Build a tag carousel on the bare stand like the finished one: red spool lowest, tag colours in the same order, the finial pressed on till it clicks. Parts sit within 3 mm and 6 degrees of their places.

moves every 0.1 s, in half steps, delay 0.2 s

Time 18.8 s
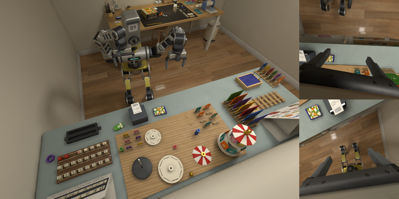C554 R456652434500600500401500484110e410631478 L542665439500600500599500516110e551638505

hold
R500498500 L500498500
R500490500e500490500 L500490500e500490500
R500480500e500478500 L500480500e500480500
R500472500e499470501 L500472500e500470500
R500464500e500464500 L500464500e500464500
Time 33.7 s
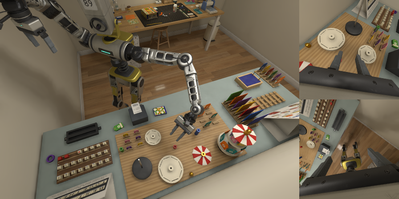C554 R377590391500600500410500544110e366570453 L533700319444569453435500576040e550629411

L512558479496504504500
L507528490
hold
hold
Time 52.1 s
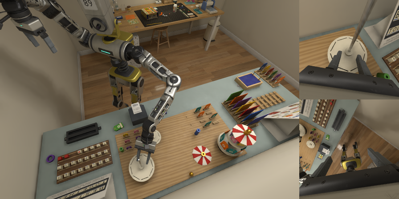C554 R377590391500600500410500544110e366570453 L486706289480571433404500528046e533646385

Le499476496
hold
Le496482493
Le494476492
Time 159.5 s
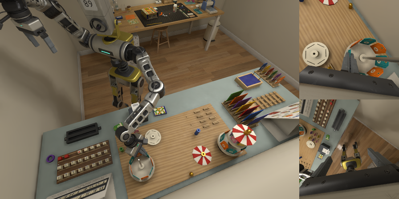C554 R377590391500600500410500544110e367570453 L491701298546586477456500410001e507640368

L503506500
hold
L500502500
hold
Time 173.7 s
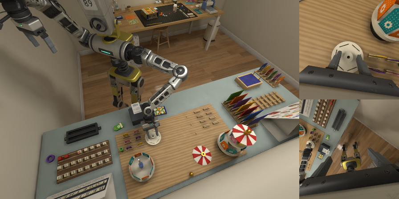C554 R377590391500600500410500544110e367570453 L502719330517587453406500466047e543639397

hold
L500500500500500500460
L500500500500500500460
L500500500500500500460
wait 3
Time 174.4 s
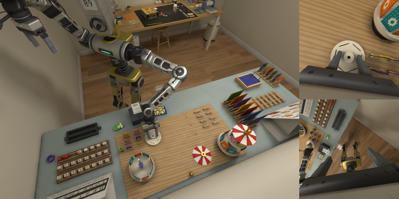C554 R377590391500600500410500544110e367570453 L502721330517587453406500466047e543640396

L500500500500500500471
hold
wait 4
L501488499
L499470496500502500500
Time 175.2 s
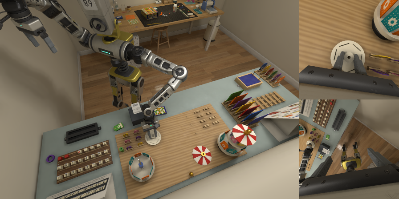C554 R377590391500600500410500544110e367570453 L502721330517587453406500466029e543640396

L493440482500508500500
L485416466500514500500
L482400455500520500500
L482392447500524500500
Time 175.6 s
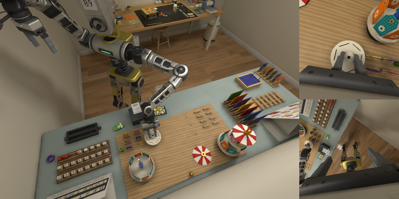C554 R377590391500600500410500544110e367570453 L501711327515587453405500470029e544639398

L479388444500526500500
L478388442500526500500
L478390442497524500500
Re500502500 L478390442497524500500e473478465
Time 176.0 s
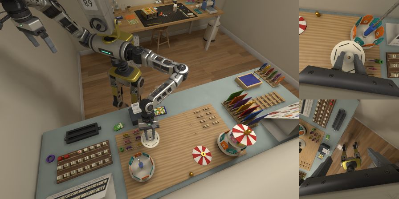C554 R377590391500600500410500544110e367570453 L496684314505587451400500490029e542636395

L479388444500526500500
L478390442499526499500
L474414435499524499500
L474440427499524499500
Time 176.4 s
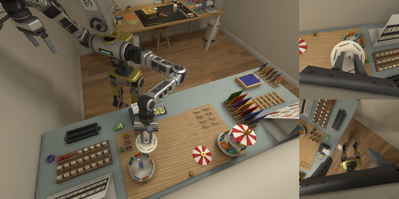C554 R377590391500600500410500544110e367570453 L492663303496587451400499507029e537632389

L472484423500522500500
L474522427499518501500
L482532449497512500500
L493522476
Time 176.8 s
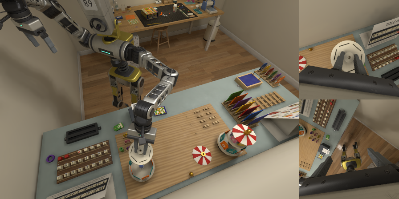C554 R377590391500600500410500544110e367570453 L486654287487587453403499524029e524627377

L498510493
hold
hold
hold
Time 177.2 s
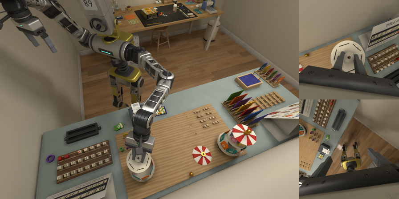C554 R377590391500600500410500544110e367570453 L485658282486587452404500528029e518628374

hold
L501504501
L500508503501500499500
L499510501
L499512501
L499512501
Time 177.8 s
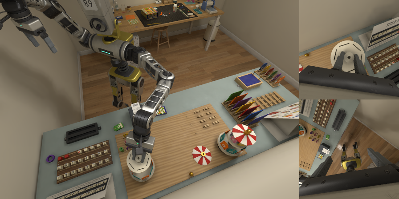C554 R377590391500600500410500544110e367570453 L485659283486587452404500528029e519629374

L500508500
hold
hold
hold
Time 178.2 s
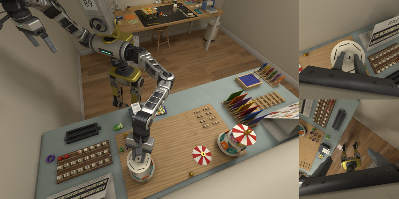C554 R377590391500600500410500544110e367570453 L484661283486587452404500528029e519630374

L500510500
L500524500
L501550501
L501574501
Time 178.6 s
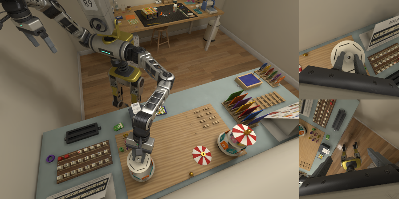C554 R377590391500600500410500544110e367570453 L484664283486587453404500528029e519631374

L501588499
L500588500
L501572501e504516501
L501550501
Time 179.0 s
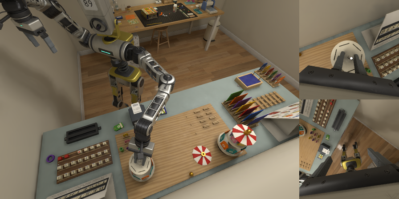C554 R377590391500600500410500544110e367570453 L484679282486587453404500528029e521635375

L500526500
L500512500
hold
L500506500
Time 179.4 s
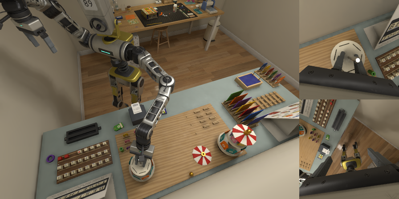C554 R377590391500600500410500544110e367570453 L485689283486587452404500528029e521638375

hold
hold
L500506500501500499517
hold
hold
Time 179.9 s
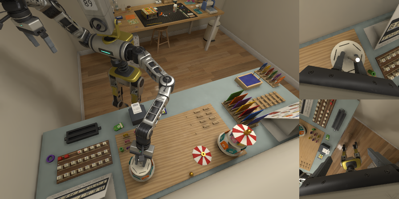C554 R377590391500600500410500544110e367570453 L484689283486587452404500528029e521638375

hold
L503498506
L504490513
L503478525500504500500
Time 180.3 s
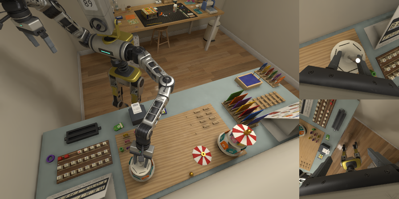C554 R377590391500600500410500544110e367570453 L485689283487587453404500528046e521638375

L498466542501508501500
L484468557504520499500
L461482568508536497500
L446510573511548494474
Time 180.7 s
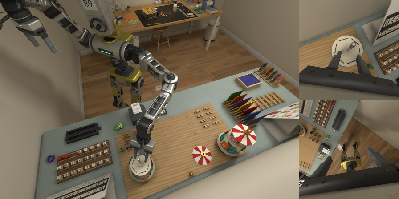C554 R377590391500600500410500544110e367570453 L484684290484587454405500532046e526637378

L443542570511554494500
L443566567513556493500
L446578564511556491500
L447580563508556491500
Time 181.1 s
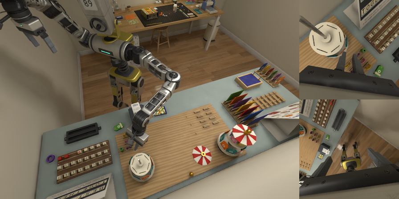C554 R377590391500600500410500544110e367570453 L473689305474591468423500564020e530637381

L450578563507556490500
L458566551506546491500
L471546536504532493500e481508488
Re500500500 L485526521503518497500e489500492
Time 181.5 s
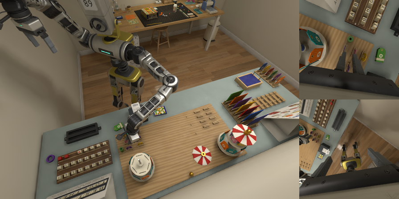C554 R377590391500600500410500544110e367570453 L461707320472595487459500591020e526642378

L494510509
L499502501500502500500
hold
hold
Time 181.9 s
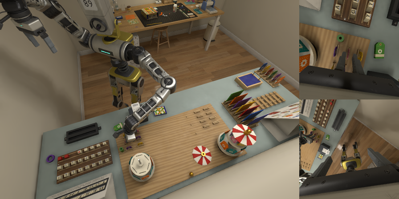C554 R377590391500600500410500544110e367570453 L459711323472596490467500594020e524642377

L501506499
L501516499
L500528497
L500532497
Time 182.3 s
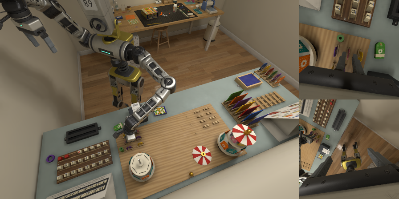C554 R377590391500600500410500544110e367570453 L459712323472596490467500594020e524643377

L501526499
L503516500
L501506499
hold
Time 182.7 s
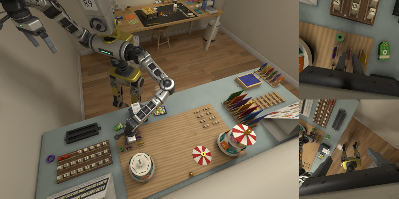C554 R377590391500600500410500544110e367570453 L459718322472596491467500594020e523645377

hold
L500500500500498500480
hold
hold
hold
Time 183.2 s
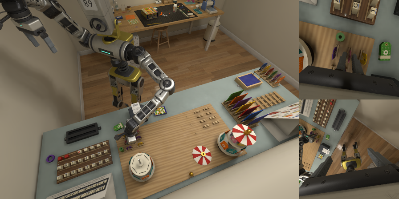C554 R377590391500600500410500544110e367570453 L459718322472596490466500594003e523645377

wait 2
L501486499
L501468496500496500500
L505438483499482501500
L512410467497466503500
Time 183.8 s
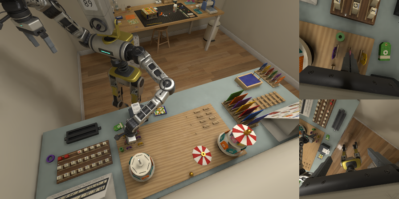C554 R377590391500600500410500544110e367570453 L459717322472596490466500594001e523645377

L516392457496456504500
L519386452496448504500
L522386446496446504500
L525396440496446504500
